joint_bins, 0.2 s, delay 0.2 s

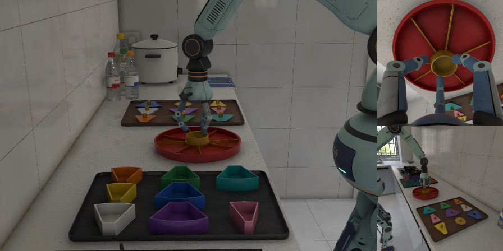R joints 25 42 99 3 34 31, 472 -221 79, 1 -1 -100, 52 -85 1, 56, tips 0 -36 146, 31 18 146, -32 19 146. Torso joints 315. Base. Camera 502 1127 514, 0 -95 -30, -100 1 -1

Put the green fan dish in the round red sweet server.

115 125 135 126 124 103 52 128 130 127 125 127 127 131 126 127 128 128 128 128
